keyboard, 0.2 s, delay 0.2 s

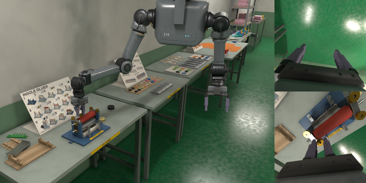R -343 733 1389, 0 100 1, 86 -1 52, 24. L 435 581 1180, -2 94 -35, 95 -10 -30, 94. Base. Camera 908, 1 38 92, 100 -2 0

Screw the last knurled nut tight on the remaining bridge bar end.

R> a1 s4 x14
